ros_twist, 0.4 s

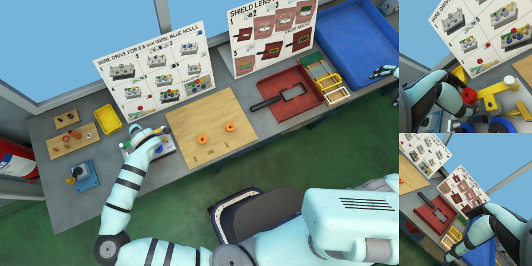R 320 -392 347, 0 0 -100, 100 0 0, 81, tips 13 -10 103, 18 89 104, 3 89 105. L 570 327 111, -1 -2 -100, -92 -38 2, 24, tips 13 -14 104, 13 -65 105, 5 -36 62. Base. Camera 243 240 966, 28 -13 -95, -42 -91 0

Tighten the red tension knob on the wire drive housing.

right_twist: {linear: {x: 0.001, y: -0.001, z: 0.000}, angular: {x: 0.00, y: 0.00, z: 0.00}}
right_gripper: {position: 0.081}
right_thumb: {thumb_x: 0.000, thumb_y: 0.000, thumb_z: 0.000}
right_index: {index_x: 0.000, index_y: 0.000, index_z: 0.000}
right_middle: {middle_x: 0.000, middle_y: 0.000, middle_z: 0.000}
left_twist: {linear: {x: 0.001, y: 0.001, z: 0.000}, angular: {x: 0.02, y: 0.01, z: 1.85}}
left_gripper: {position: 0.024}
left_thumb: {thumb_x: 0.000, thumb_y: 0.000, thumb_z: 0.000}
left_index: {index_x: 0.000, index_y: 0.000, index_z: 0.000}
left_middle: {middle_x: 0.001, middle_y: 0.000, middle_z: 0.003}
cmd_vel: {linear: {x: 0.000, y: 0.000}, angular: {z: 0.000}}
